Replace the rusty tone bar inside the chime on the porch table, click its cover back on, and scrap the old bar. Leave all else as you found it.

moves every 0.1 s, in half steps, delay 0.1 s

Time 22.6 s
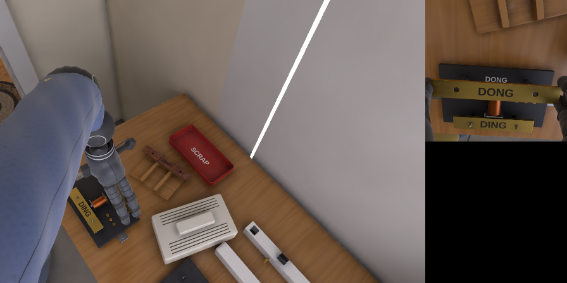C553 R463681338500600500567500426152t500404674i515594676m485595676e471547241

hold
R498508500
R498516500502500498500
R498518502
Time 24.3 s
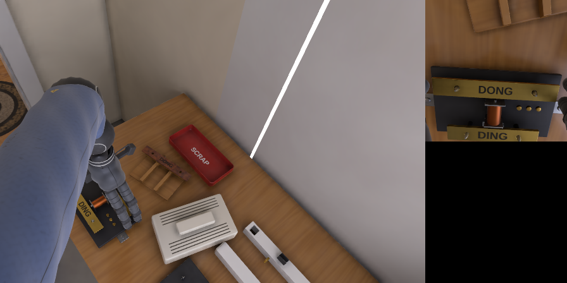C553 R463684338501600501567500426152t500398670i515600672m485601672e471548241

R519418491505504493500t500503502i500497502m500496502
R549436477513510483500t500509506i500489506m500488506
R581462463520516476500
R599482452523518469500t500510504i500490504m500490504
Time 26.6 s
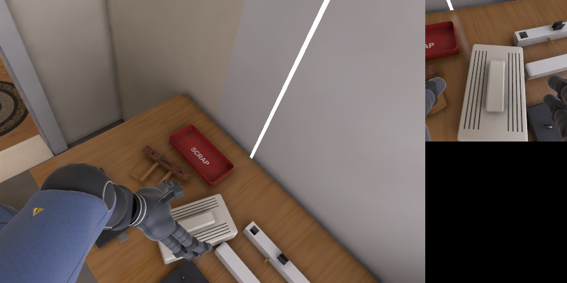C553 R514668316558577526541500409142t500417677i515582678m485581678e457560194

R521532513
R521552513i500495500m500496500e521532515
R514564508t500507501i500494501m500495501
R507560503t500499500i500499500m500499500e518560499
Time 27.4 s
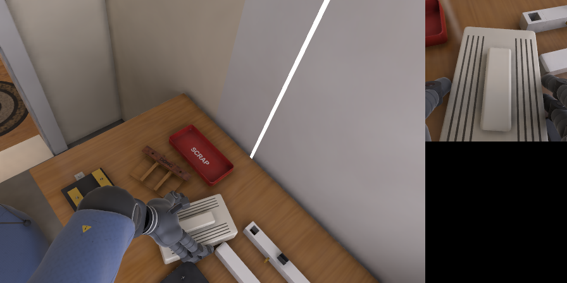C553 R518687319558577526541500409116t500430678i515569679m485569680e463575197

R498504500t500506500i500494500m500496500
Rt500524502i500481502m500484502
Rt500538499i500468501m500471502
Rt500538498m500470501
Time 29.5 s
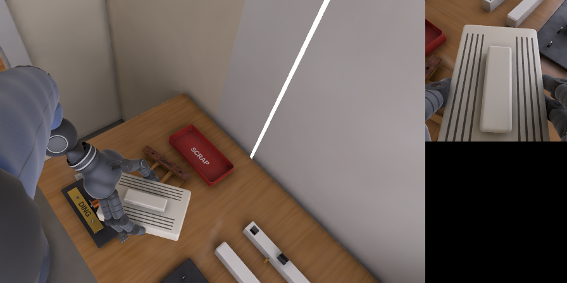C553 R483671327561577484473501404113t500433677i515568679m485568679e467535272

R426494517498542500500e460460627
R418492519498546502500e457468620
R415494524498548502500e444458620
R425498522498544502500e432452610
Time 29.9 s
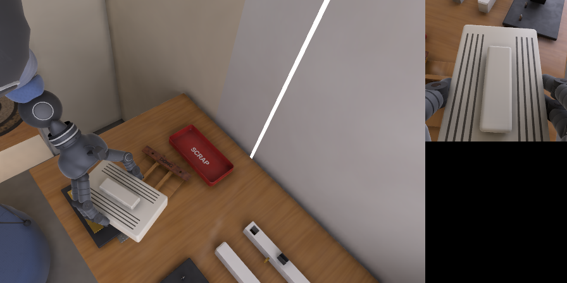C553 R467670330552577465443501418113t500433677i515568679m485568679e457526300

R438508517498534502500e432458596
R461536509498522502500e446482585
R483552505500512502500e464502573
R494546503e492518544
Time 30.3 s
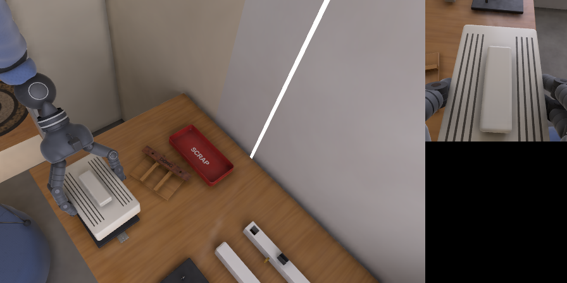C553 R456676332543577453426500432113t500433677i515568679m485568679e444521320

R496530501
R496512499500500500500
hold
hold
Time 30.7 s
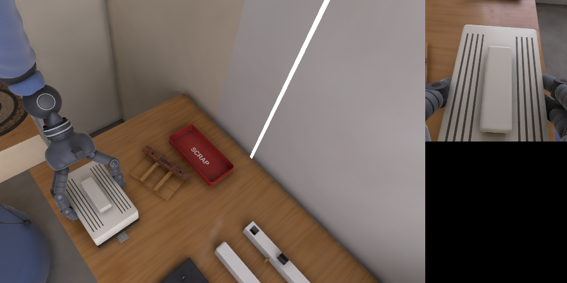C553 R455682332543577453426500433113t500433677i515568679m485568679e445523323

hold
R500504502
R500512502
R498516502
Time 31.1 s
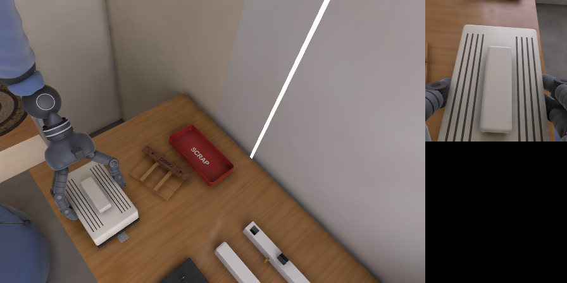C553 R456683333543577453426500433113t500433677i515568679m485568679e446525324

R498516502
R498516500502500500500
R498520500
R498524500
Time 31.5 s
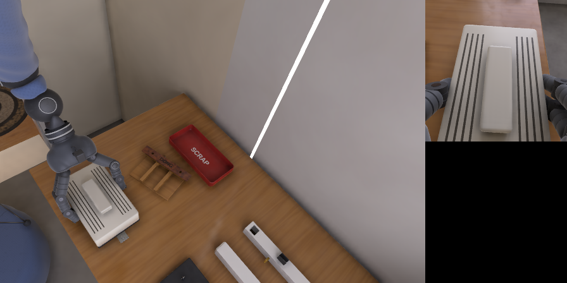C553 R456685332543577453426500433113t500433677i515568678m485568679e447527324

R498528502
hold
hold
R496516501
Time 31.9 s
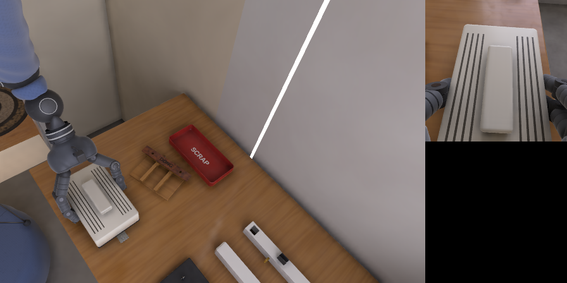C553 R456685333543577453426500433113t500433677i515569678m485569678e447527325

R496504501
R496502501
hold
hold
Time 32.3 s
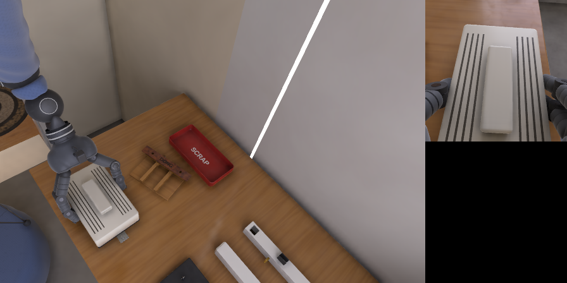C553 R456685333542577453426500433113t500433677i515569678m485569678e447527324

R496502501t500520500i500482501m500483501
R496500501t500501500i500500501m500500501
R496498501t500499500i500502500m500502500
R496492503t500498500i500503500m500503500
R498474502t500497500i500503500m500503500e488478490
R498450500500498500500t500490500i500508500m500508500
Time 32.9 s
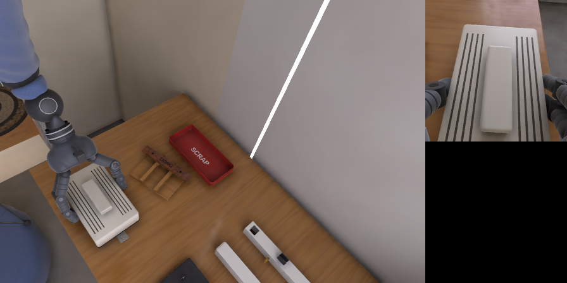C553 R456684333542578453426500433119t500430676i515572678m485572678e446524323

R500426502500496502500t500482500i500515500m500515500
R505416505502492502500t500477498i500522497m500522497
R515440514505478505500t500477494i500525491m500525491
R526470522508464511500t500484494i500516493m500516493e503468428
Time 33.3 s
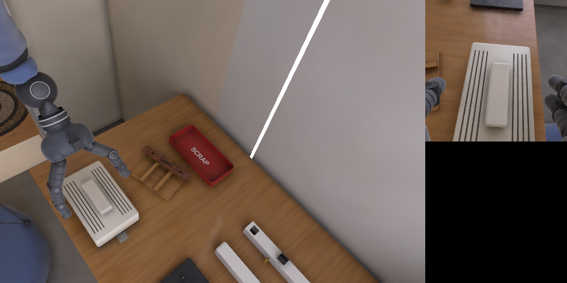C553 R457669334544579457430500428152t500409676i515591677m485591677e441511310

R538490528511454514500t500489494e519482413
R542494531511446516500e531494393
R543498533509442519500t500498498e539508379
R543500533509444519500e541518377
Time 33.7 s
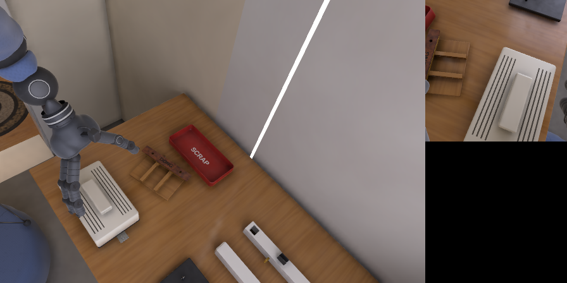C553 R465667340545587480461499408152t500396669i515602671m485602671e446509289

R543500533507444519500e541526381
R543502533504444520500e541534391
R543504535502444520500e552558393
R545504537500444520500e570592390
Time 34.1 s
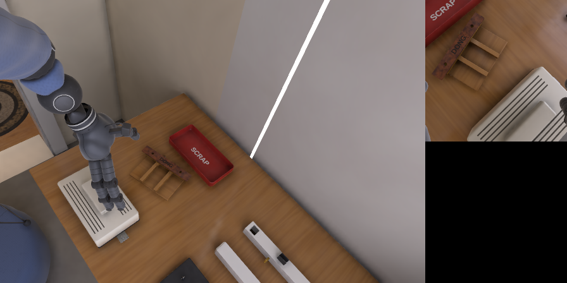C553 R475668348535594500504499400152t500396669i515603671m485603671e455516266

R547506534498444521500e564594415
R547506534496444521500e541566456
R543504537493444518500e522534500
R542506539491444516500e526540520
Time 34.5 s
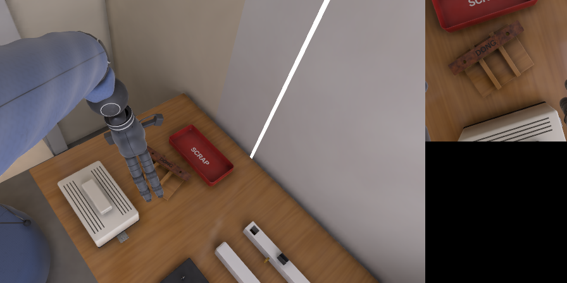C553 R485670356517598508546500411152t500396669i515603671m485603671e464530256

R541510537489446516500e530550533
R539514534488450514500e520534553
R532516529490458510500e509516563
R523518524491466506500e507514560
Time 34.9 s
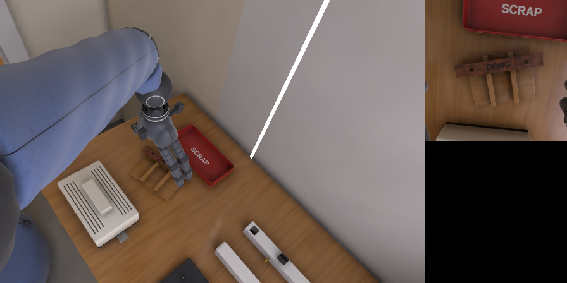C553 R493672363503600505574501433152t500396669i515603671m485603671e468536264

R513526514494480501500e509520541
R505532505e512522522
R500520500
R498504500500500500500
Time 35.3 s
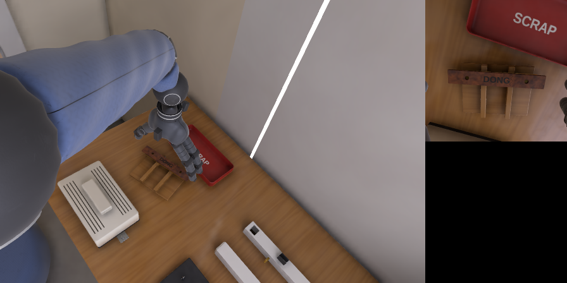C553 R497679366500600500584500446152t500396669i515603671m485603671e469539273

R496498501
hold
Rt500502502i500498501m500498501
R498510500t500501500i500496502m500496502
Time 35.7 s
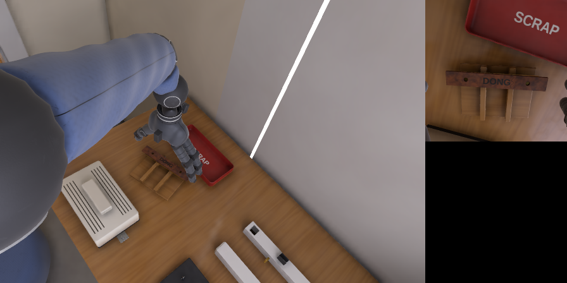C553 R497679366500600500584500446152t500396669i515603671m485603671e470539273

R496524501t500501501i500498501m500498501
R496532501t500501501
R498534500
R498530500e514532501
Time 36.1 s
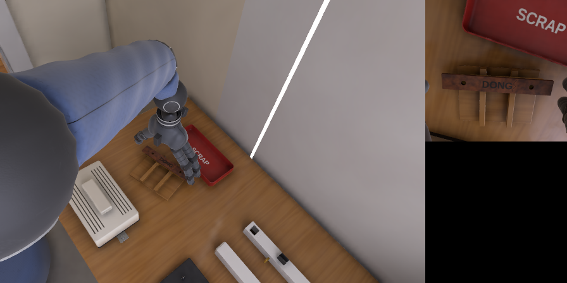C553 R497685366500600500584500446152t500397670i515600672m485600672e472544274

R498520500e513530496
R498508500e509522496
Re506512499
hold
